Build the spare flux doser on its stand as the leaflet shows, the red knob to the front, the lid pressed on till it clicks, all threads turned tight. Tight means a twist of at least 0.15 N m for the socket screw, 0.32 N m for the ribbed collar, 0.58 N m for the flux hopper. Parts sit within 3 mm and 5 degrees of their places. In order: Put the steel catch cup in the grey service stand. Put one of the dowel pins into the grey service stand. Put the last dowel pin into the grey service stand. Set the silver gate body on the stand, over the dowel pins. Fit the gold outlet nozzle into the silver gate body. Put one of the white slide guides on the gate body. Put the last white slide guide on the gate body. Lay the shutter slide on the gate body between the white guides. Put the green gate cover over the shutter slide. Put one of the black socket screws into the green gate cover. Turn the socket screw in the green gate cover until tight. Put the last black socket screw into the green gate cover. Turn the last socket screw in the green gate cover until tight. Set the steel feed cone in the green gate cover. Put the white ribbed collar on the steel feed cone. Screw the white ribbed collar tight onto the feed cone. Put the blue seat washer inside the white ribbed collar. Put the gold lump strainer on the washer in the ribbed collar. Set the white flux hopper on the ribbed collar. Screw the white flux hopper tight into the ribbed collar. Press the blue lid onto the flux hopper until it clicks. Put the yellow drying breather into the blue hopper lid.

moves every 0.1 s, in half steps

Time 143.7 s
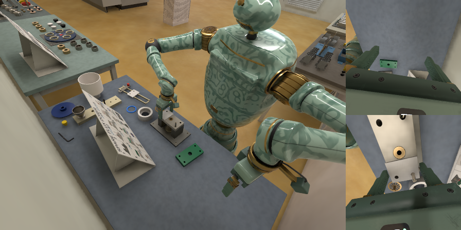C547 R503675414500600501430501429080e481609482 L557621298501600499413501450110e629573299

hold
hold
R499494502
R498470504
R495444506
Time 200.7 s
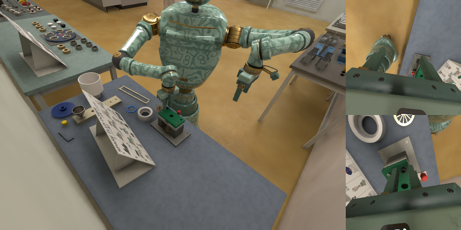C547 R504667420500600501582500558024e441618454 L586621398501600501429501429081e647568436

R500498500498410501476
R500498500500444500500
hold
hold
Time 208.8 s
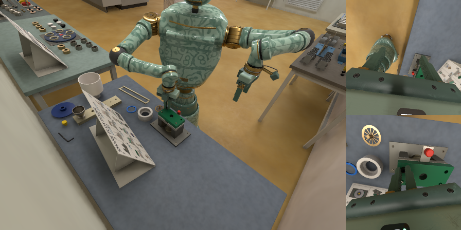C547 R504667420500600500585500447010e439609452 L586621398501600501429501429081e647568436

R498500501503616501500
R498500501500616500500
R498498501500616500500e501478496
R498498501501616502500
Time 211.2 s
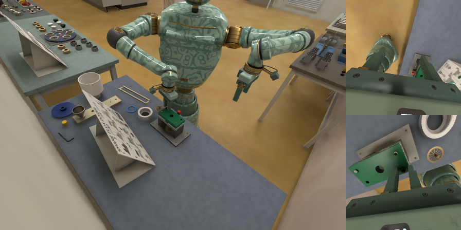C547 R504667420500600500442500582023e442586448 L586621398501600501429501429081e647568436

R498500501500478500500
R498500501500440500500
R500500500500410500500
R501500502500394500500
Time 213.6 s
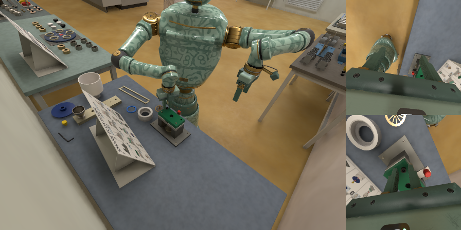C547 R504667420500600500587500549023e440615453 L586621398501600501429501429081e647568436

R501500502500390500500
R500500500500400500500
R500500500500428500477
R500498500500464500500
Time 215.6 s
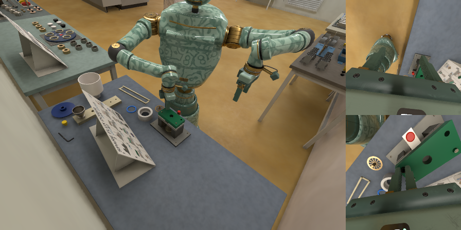C547 R504667420500600500519500402010e439605451 L586621398501600501429501429081e647568436

R499500503500618500500
R499500503502616499500
R499500503502614499500
R499500503503614501500
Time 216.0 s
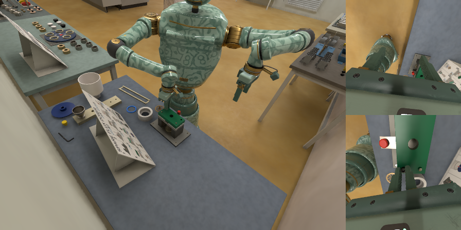C547 R504667420500600500440500420010e439599450 L586621398501600501429501429081e647568436

R499500503503614501500e504478494
R499500503501614502500
R499500503500616500500
R499500503500616500500
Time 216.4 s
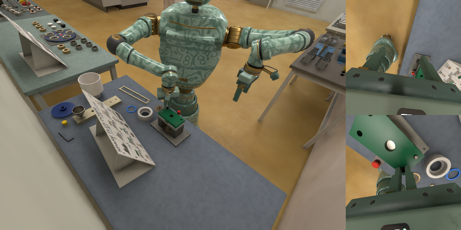C547 R504667420500600500400500491010e440594448 L586621398501600501429501429081e647568436

R499498503502614499500
R499498503502614499500
R499498503501610502500
R499498503501600502500
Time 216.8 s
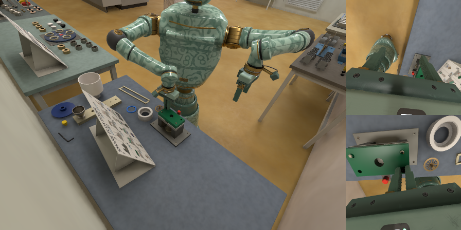C547 R504667420500600500424500565010e442588448 L586621398501600501429501429081e647568436

R499498503500574500500
R499498503500538500500e502498499
hold
hold
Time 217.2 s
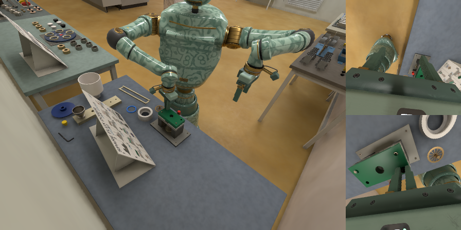C547 R504667420500600500442500582010e442586447 L586621397501600501429501429081e647568436

hold
R501498502500498500513
hold
hold
hold
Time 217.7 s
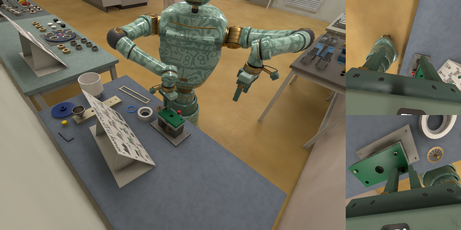C547 R504667420500600500442500581023e442586447 L586621398501600501429501429081e647568436

R500500500500478500500
R498500501500442500500
R498500501500410500500
R501500502500392500500
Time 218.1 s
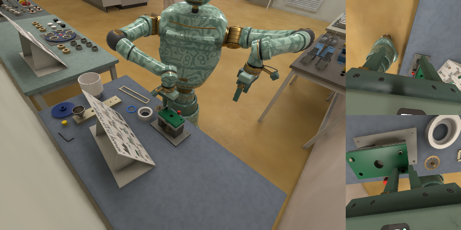C547 R504667420500600500417500556023e441589448 L586621398501600501429501429081e647568436

R501500502500386500500
R501500502500386500500
R500498500500384500500
R500498500498384501500
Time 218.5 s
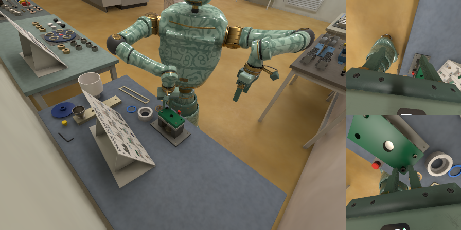C547 R504667420500600501403500477023e440594449 L586621398501600501429501429081e647568436

R500500500500384500500
R501500502500384500500
R501500502500386500500
R500500500498384501500
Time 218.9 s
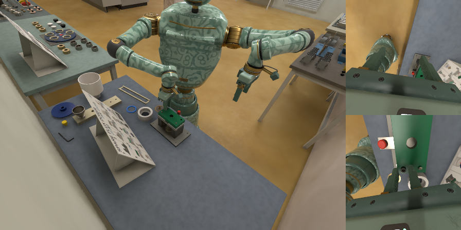C547 R504667420500600501452501412023e439599449 L586621398501600501429501429081e647568436

R500500500498386501500
R501500502500386500500e498532507
R501498502500386500500
R500498500500386500500
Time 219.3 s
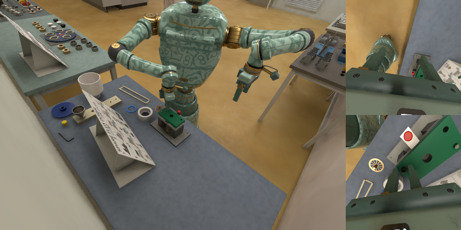C547 R504667420500600501531501405023e439605451 L586621398501600501429501429081e647568436

R500500500500384500500
R501500502500384500500
R500500500499384498500
R500500500499384498500
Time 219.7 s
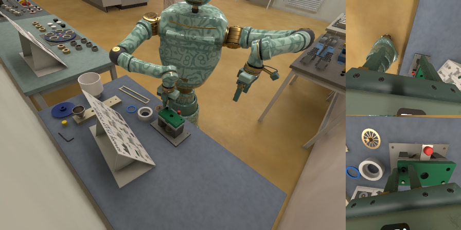C547 R504667420500600501586501450023e439610452 L586621398501600501429501429081e647568436

R498500501498384501500
R501498502498386501500e505530509
R501498502500386500500
R501500502500384500500
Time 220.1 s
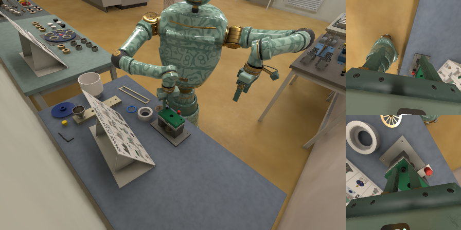C547 R504667420500600501592500540023e440616453 L586621398501600501429501429081e647568436

R500500500499390498500
R500500500499400498500
R500500500500428500476
R501498502498464501500
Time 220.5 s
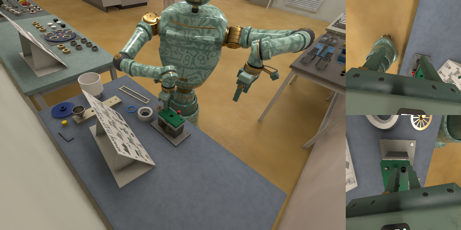C547 R504667420500600501545499589011e441620455 L586621398501600501429501429081e647568436

hold
R501500502500500500500
R501500502500522500500
R501500502500558500500
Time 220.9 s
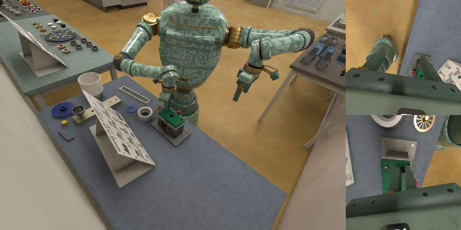C547 R504667420500600500542500591010e441620455 L586621398501600501429501429081e647568436

R501500502500590500500e496484495
R501500502500608500500
R500500500502614499500
R500500500502616499500
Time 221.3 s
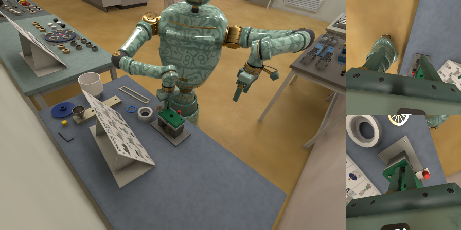C547 R504667420500600500593500537010e440616453 L586621398501600501429501429081e647568436

R500500500500616500500
R500500500501616502500
R498500501501614502500e498480494
R498500501500616500500
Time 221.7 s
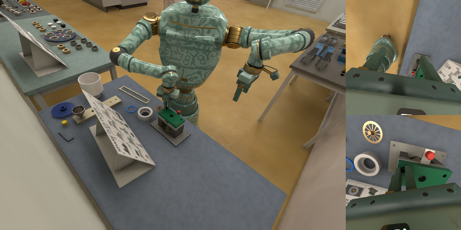C547 R504667420500600500590500456010e439610452 L586621398501600501429501429081e647568436

R498500501500616500500
R498500501500614500500
R498500501501614502500
R498500501501616502500
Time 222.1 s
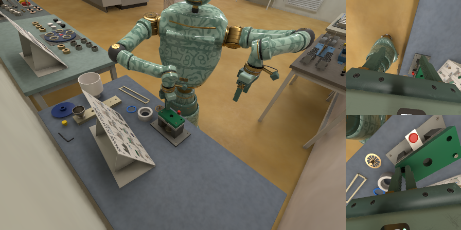C547 R504667420500600500528500404010e439605451 L586621398501600501429501429081e647568436

R498500501503614501500
R499500503502614499500
R499500503500614500500
R499500503501616502500e503478495
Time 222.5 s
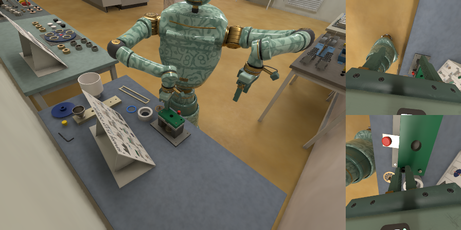C547 R504667420500600500448500414010e439599450 L586621398501600501429501429081e647568436

R499500503501616502500
R499500503502616499500
R499500503502614499500
R499500503500614500500
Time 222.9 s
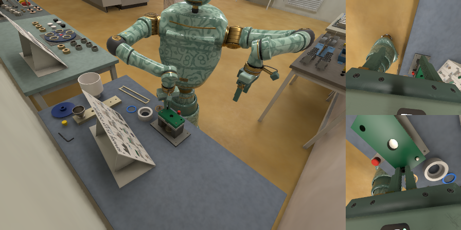C547 R504668420500600500402500480010e440594449 L586621398501600501429501429081e647568436

R499500503501616502500
R499500503503616501500
R499500503502610499500
R499500503500598500500
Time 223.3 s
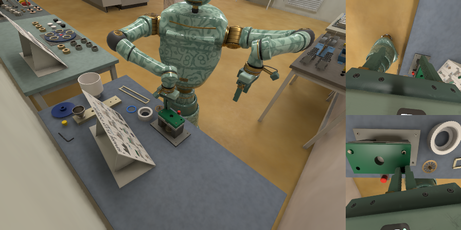C547 R504668420500600501419500558010e442588448 L586621398501600501429501429081e647568436

R499500503500572500500
R501500502500536500500
hold
hold
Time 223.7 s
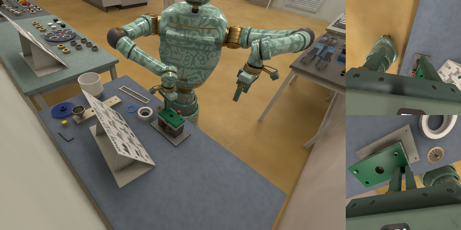C547 R504668420500600500442500581010e442586447 L586621398501600501429501429081e647568436

R501498502500500500513
hold
hold
hold
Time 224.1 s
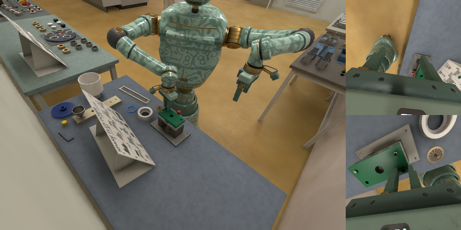C547 R504668420500600500442500581023e442585447 L586621398501600501429501429081e647568436

R500500500500494500500
R500500500500460500500e494518502
R498500501500424500500
R498500501500398500500
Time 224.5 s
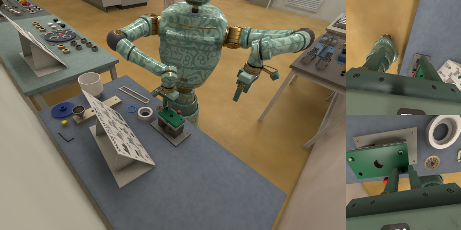C547 R504668420500600501417500555023e441588448 L586621398501600501429501429081e647568436

R501500502498390501500
R503500501498386501500
R501498502500384500500
R498500501500384500500
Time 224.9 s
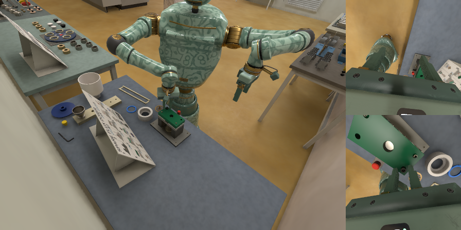C547 R504667420500600501403500477023e440594448 L586621398501600501429501429081e647568436

R498500501500384500500
R500500500500384500500
R501498502500384500500
R501500502498386501500
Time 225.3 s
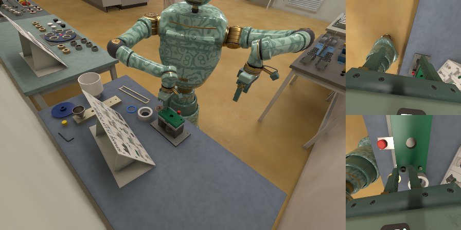C547 R504668420500600501443501418023e439599449 L586621398501600501429501429081e647568436

R501500502498384501500
R500500500500386500500e500532506
R500498500500386500500
R500500500500384500500
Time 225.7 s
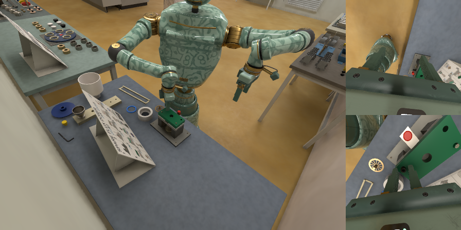C547 R504667420500600501531501405023e439605451 L586621398501600501429501429081e647568436

R501500502500384500500
R501500502500384500500
R500498500497384499500
R500500500497386499500
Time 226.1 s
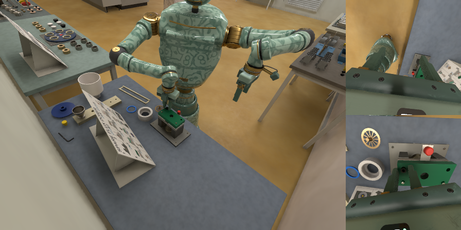C547 R504667420500600500591500459023e439610452 L586621398501600501429501429081e647568436

R500500500500386500500
R501500502500384500500e504530507
R501500502500386500500
R499500503498386501500
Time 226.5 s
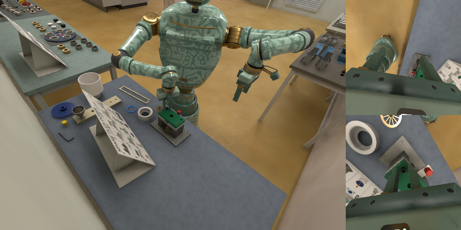C547 R504668420500600501592500540023e440615453 L586621398501600501429501429081e647568436

R500498500500386500500
R500498500500396500500
R500500500499410498477
R501500502499444498500
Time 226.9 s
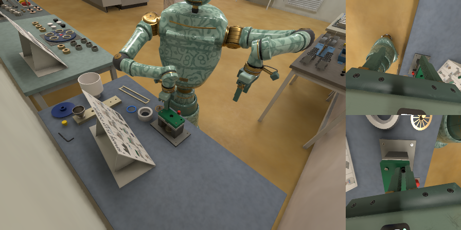C547 R504667420500600500544499590011e441620454 L586621398501600501429501429081e647568436

Re503512503
hold
R501500502500508500500
R501500502500540500500
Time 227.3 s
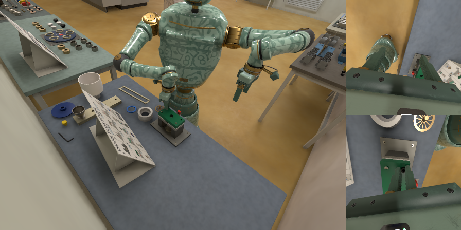C547 R504667420500600500545500589010e441621455 L586621398501600501429501429081e647568436

R501500502500576500500
R501500502501600502500
R500500500501612502500
R500500500500614500500
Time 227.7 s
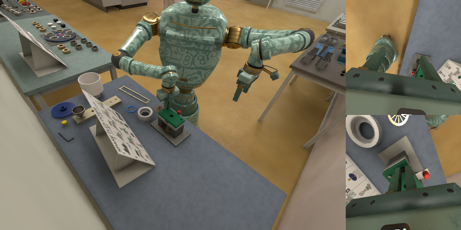C547 R504667420500600500593500536010e440616453 L586621398501600501429501429081e647568436

R500500500500616500500e497480497
R500500500500614500500
R500500500500614500500
R498500501500616500500
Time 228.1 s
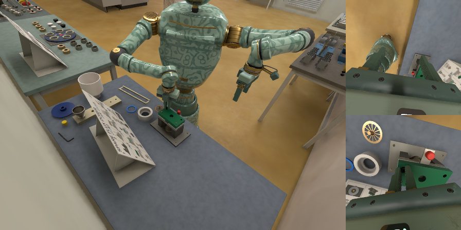C547 R504668420500600500590500456010e439611452 L586621398501600501429501429081e647568436

R498500501500616500500
R498500501500616500500
R498500501503614501500
R498500501503614501500
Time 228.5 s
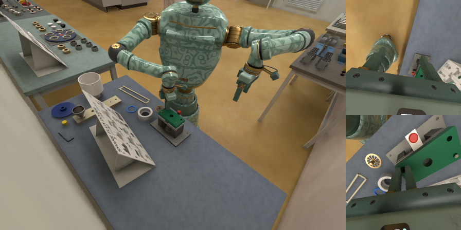C547 R504668420500600500538500407010e439605451 L586621398501600501429501429081e647568436

R498500501501614502500e499482496
R498500501500616500500
R498500501500616500500
R499500503501616502500
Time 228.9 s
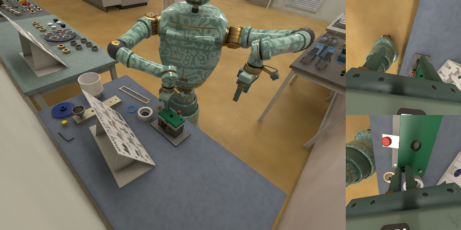C547 R504668420500600500448500415010e439601450 L586621398501600501429501429081e647568436

R499500503501614502500
R499500503502614499500
R499500503502614499500
R499500503502616499500
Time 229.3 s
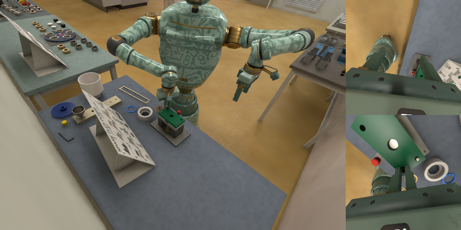C547 R504668420500600500405500470010e440595449 L586621398501600501429501429081e647568436

R499500503501616502500
R499500503501616502500
R499500503500612500500
R499500503502604499500
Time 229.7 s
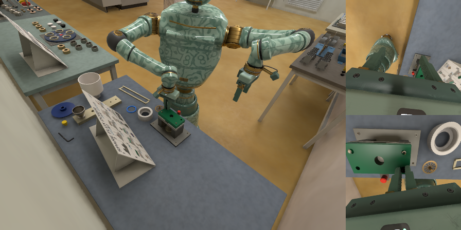C547 R504668420500600500419500558010e441589448 L586621398501600501429501429081e647568436

R499500503502590499500
R501500502500554500500
R501500502500522500500
hold
